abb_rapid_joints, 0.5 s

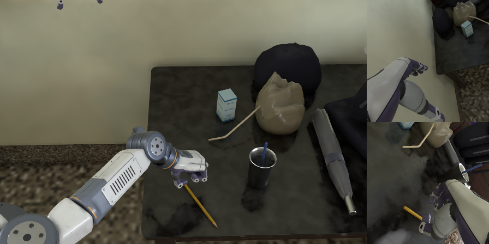R joints 75 41 -82 78 -132 57 -145, 714 -261 48, 7 -19 -98, 99 16 4, 10, tips 17 29 106, 17 66 107, 7 44 74, -10 40 66, -22 39 59. L joints 99 52 -62 100 74 -98 43, 567 263 358, 0 0 -100, -100 0 0, 96, tips 15 12 123, 21 -106 124, 4 -106 125, -13 -107 122, -28 -104 102. Torso joints 453. Base. Camera 469 -803 868, 27 66 -70, 93 -37 0
T_ROB_R: MoveAbsJ [74.8,40.5,-81.9,77.8,-131.9,57.1,-145.5], vmax, fine, tool0;
T_ROB_R: g_MoveTo 10.4;
T_ROB_R: Set_thumb [17.0,29.2,106.2];
T_ROB_R: Set_index [17.4,65.5,107.5];
T_ROB_R: Set_middle [6.7,43.6,73.7];
T_ROB_R: Set_ring [-10.1,39.9,65.7];
T_ROB_R: Set_little [-21.5,39.2,59.2];
T_ROB_L: MoveAbsJ [98.8,52.0,-62.3,100.5,74.1,-97.6,43.3], vmax, fine, tool0;
T_ROB_L: g_MoveTo 96.0;
T_ROB_L: Set_thumb [15.1,12.0,123.1];
T_ROB_L: Set_index [21.1,-105.7,124.2];
T_ROB_L: Set_middle [4.0,-106.2,125.3];
T_ROB_L: Set_ring [-12.5,-106.9,121.5];
T_ROB_L: Set_little [-28.1,-104.4,102.2];
Set_torso [453.0];
Set_base [0.0,0.0,0.0];

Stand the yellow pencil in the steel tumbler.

T_ROB_R: MoveAbsJ [73.9,38.6,-83.7,75.7,-133.7,57.5,-146.2], vmax, fine, tool0;
T_ROB_R: Set_thumb [17.0,29.7,106.6];
T_ROB_R: Set_index [17.1,65.5,107.4];
T_ROB_R: Set_middle [6.6,43.7,73.6];
T_ROB_R: Set_ring [-10.1,39.9,65.9];
T_ROB_R: Set_little [-20.9,38.8,58.8];
